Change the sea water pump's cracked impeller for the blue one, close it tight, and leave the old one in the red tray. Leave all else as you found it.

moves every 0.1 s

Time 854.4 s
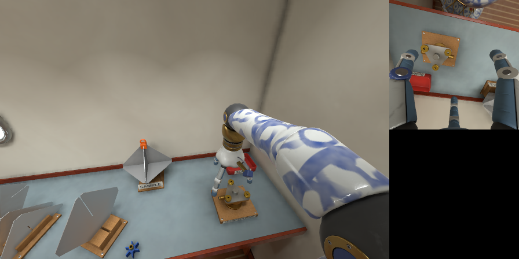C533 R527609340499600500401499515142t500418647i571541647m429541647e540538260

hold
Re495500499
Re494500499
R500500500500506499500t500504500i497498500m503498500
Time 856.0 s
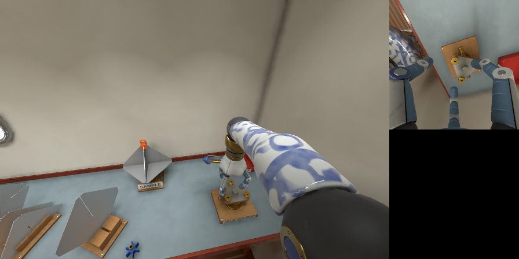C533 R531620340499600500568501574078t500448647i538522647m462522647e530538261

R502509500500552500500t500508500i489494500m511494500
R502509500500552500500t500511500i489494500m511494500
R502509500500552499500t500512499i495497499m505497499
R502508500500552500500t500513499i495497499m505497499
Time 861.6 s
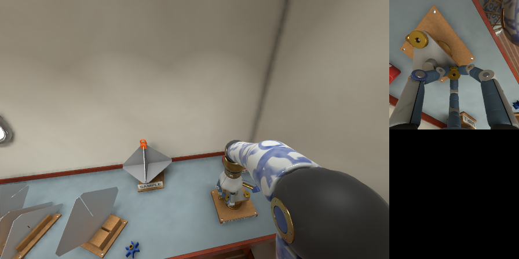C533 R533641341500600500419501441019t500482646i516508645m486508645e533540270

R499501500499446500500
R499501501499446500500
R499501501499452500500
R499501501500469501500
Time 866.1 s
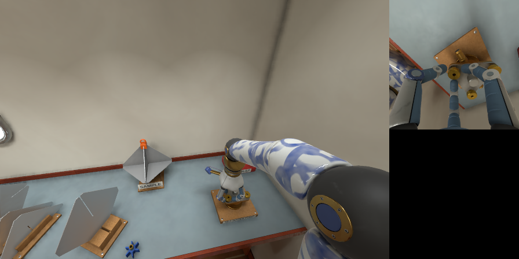C533 R532639341500600500585500552033t500476646i521512646m479512647e544539270

R500499500500551500500
R500499500501552500500
R500500500501552500500
R500500500501551500500
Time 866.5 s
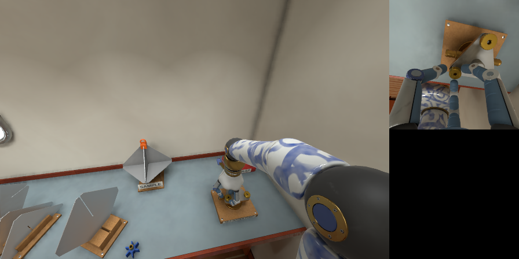C533 R532639341500600500597500477033t500476646i521512646m479512647e543539270

R500500500500551500500
R500500499500551500500
R500500500501548500500
R500499500501534500500
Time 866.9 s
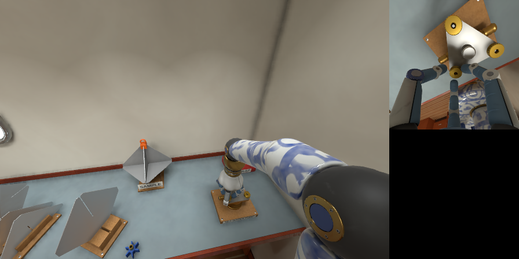C533 R532639341500600500555500416033t500476646i521512646m479512647e542539270

R500499500500518500500
R500500500500510500500
R501500500500508500500
R501500500500508500500
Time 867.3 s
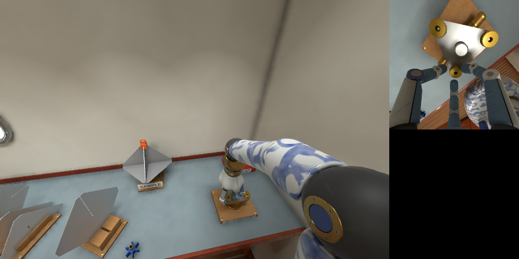C533 R533639341500600500535500406033t500476646i521512646m479512647e542539270

R500500500500508500500
R500501500500508500500
R500500499500508500500
R500500499500508500500
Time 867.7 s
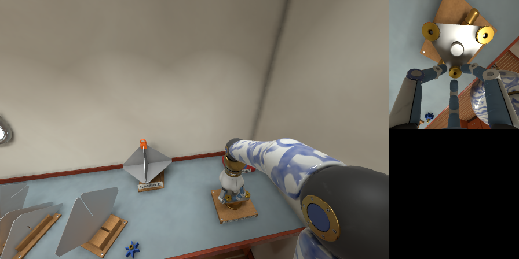C533 R533640341500600500523500403033t500476646i521512646m479512647e541539270

R499499500500509500500
R500500500500509500500e476501500
R501500500500509499500e474502499
R501500500500512499500e468504500
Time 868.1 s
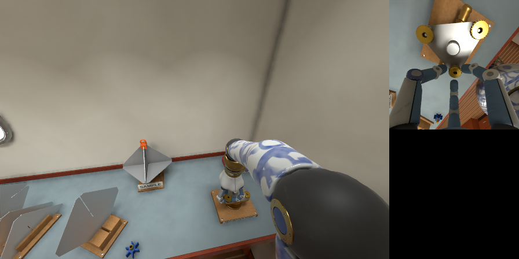C533 R532640341500600500510500401033t500476646i521512646m479512647e531540269

R501500500500515499500e466506500
R501500501501511499500e477505499
hold
hold
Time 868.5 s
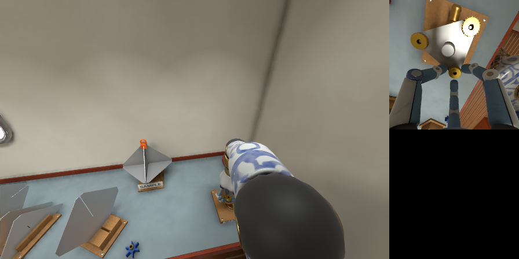C533 R532640341500600500495500400033t500476646i521512646m479512647e522541269

hold
R501502500t500502500i498499500m502499500
R502503499t500504500i496498500m504498500e494502502
Rt500504500
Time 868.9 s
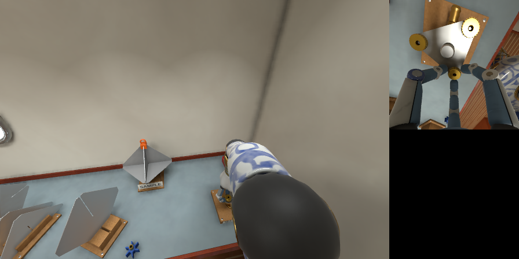C533 R533641341500600500495500400030t500477646i520511646m480511647e520542269

R500500500t500504500i496498500m504497500
Rt500504500i496498500m504497500
Rt500504500i496498500m501500500
Rt500504498i495497497m507496496
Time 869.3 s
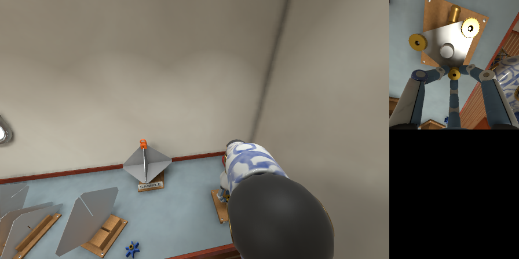C533 R533641341500600500495500400023t500481647i517510647m483510647e520542269

R500501500500496500500t500512494i484490491m518490490
R500501500500477500500t500516491i480488487m522487486e503499501
R500500500499457500500t500515492m521488488
R500500500499448500500t500515492i480488487m522488487
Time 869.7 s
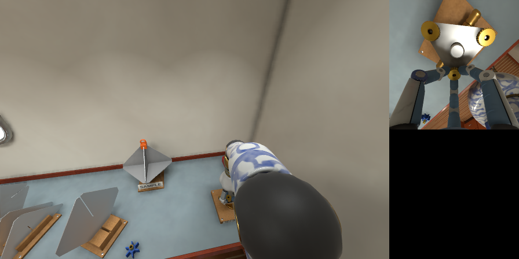C533 R533641341500600500538500408020t500483646i515509646m484509646e522541270

R500499500500447500500t500517491i477487485m524486485
R500499500500446500500t500520489i475485483m526485482
R500500500499446500500i474484482m527484481
R500499500499446500500
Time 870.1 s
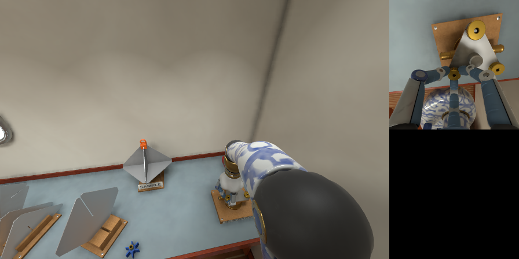C533 R533641341500600500593500464020t500483645i515509646m485509646e527540269

R500499500499446500500i474485482
R500500500499446500500
R500499500500446500500
R500499500500446501500
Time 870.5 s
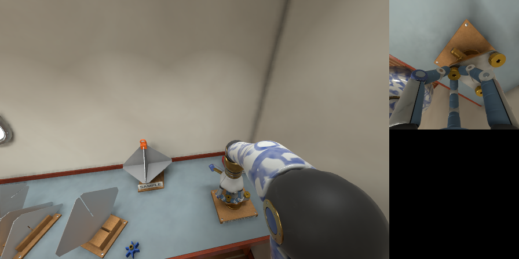C533 R533641341500600500594500535020t500483645i515509645m484509646e531540269

R500500501499446500500
R500500501499447500500
R500499500499446500500
R500499500500446500500
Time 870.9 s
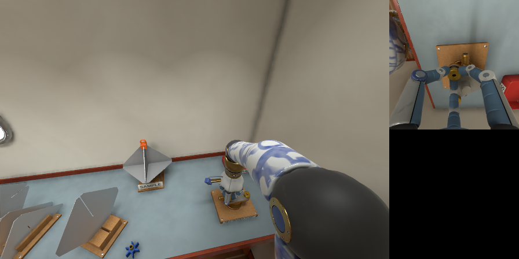C533 R533641341500600500529500596019t500483645i515509645m484508646e532540270

R500500501500447500500
R500500501499446500500
R500499501499446500500
R500499500500446500500
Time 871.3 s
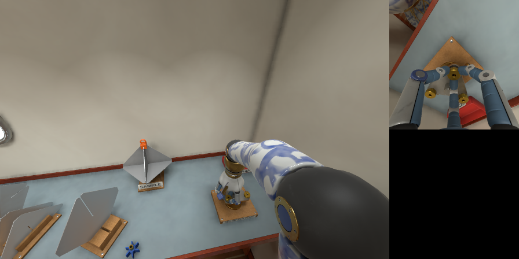C533 R533641341500600500450500586019t500482646i515509645m484508646e534540270

R500500500500447500500
R500500501499447500500e498501500
R500500501499446500500
R500500501500446500500
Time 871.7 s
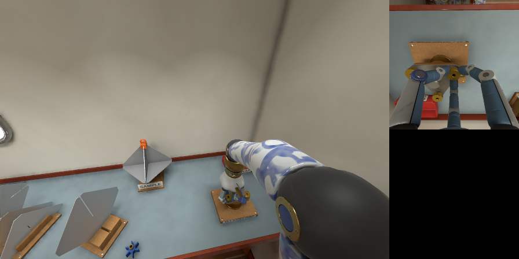C533 R533641341500600500403500523019t500482646i515508645m485508646e534539270

R500500500500446500500
R500499500500446499500
R500500501500446500500
R500500501500446500500
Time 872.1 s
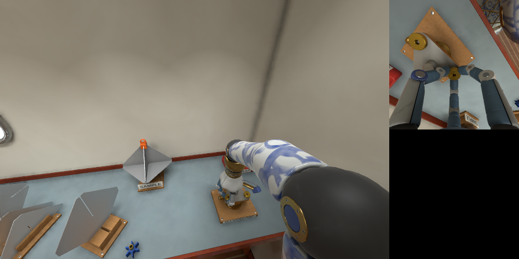C533 R533641341500600500412500453019t500482646i515509645m485509646e536539270

R500500501500447500500
R500500501500446500500
R500499501500449500500
R500500501500465500500
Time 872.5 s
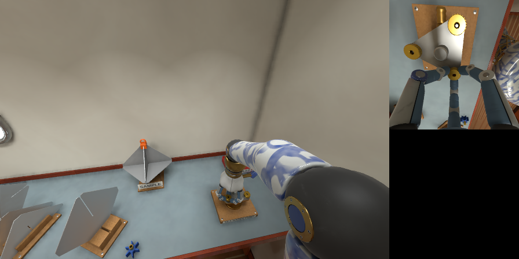C533 R533641341500600500478500403019t500483645i515509645m485509646e537539270

R500500501500482500500
R499500500500490500500
R499500501500492500500e506499501
R499501500500492500500e513500503
